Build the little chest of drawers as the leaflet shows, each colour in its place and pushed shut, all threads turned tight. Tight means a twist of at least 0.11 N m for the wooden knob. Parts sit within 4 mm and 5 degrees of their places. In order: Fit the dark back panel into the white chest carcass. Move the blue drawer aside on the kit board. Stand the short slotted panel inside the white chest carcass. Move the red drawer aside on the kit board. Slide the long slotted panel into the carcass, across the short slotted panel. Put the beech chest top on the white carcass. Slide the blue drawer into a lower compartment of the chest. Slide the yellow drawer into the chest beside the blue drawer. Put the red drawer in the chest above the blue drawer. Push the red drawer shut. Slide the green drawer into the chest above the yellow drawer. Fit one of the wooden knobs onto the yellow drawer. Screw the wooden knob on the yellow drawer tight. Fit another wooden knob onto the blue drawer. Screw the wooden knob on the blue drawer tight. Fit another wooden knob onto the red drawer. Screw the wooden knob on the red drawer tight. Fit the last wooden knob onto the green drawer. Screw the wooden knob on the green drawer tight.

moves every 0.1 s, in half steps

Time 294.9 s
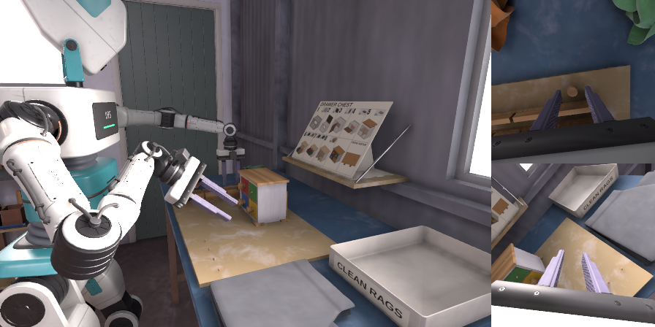C513 R490576429578561515467560428040e437553344 L481602578500600500594500535052e407521573

R502488384450470519500
R500488386450468522500
R499488388453466521500
R501486389456464524500
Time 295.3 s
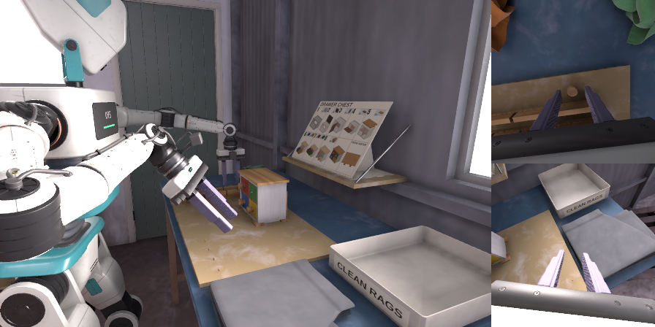C513 R490573404565575506481524405040e428534326 L481602578500600500594500535052e407521573

R501486389457464525500
R501488399464466523500
R498490415470470519500
R498494440478478516500
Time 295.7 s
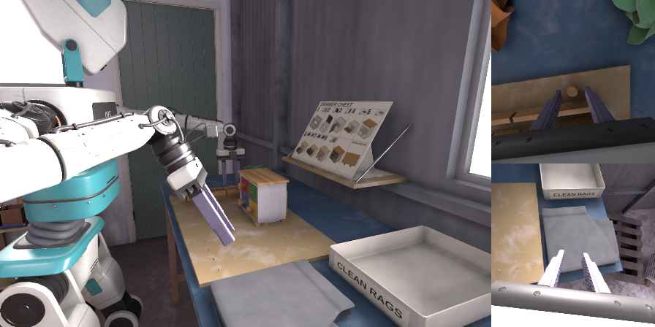C513 R491570379550587496509491401040e418523318 L481602578500600500594500535052e407521573

R500498464485486509500
R500498484
R499498494497498500500
R500500500
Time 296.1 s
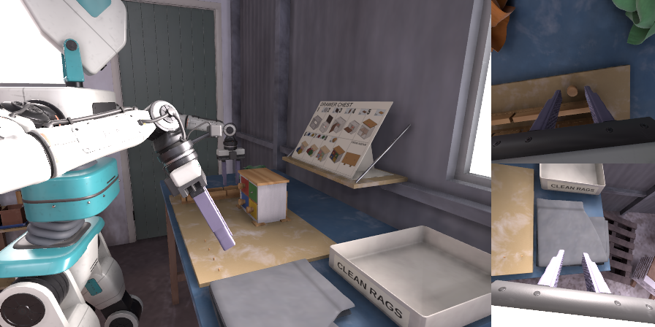C513 R491570374547588494516485402040e416522317 L481602578500600500594500535052e407521573

hold
hold
hold
L498510499
